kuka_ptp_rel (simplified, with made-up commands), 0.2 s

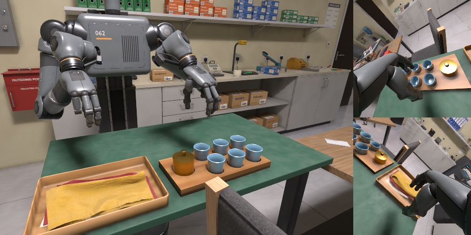R joints 1 16 -24 144 4 -103 22, 434 -151 179, 0 0 -100, 99 17 0, 61, tips 17 8 124, 27 85 125, 6 86 125, -13 40 67. L joints 23 39 -35 132 11 -112 73, 496 176 186, 0 1 -100, -90 -43 -1, 70, tips 16 -3 124, 27 -90 125, 6 -90 124, -13 -40 67. Torso joints 670. Base. Camera 1052 -159 381, -86 39 -34, 42 91 1

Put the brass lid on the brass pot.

R: PTP_REL {A1 0.00, A2 0.00, A3 -0.07, A4 0.03, A5 -0.06, A6 -0.03, A7 0.03}
R: GRIP(61.5)
L: PTP_REL {A1 -5.05, A2 2.88, A3 4.21, A4 5.05, A5 0.66, A6 -0.51, A7 -1.26}
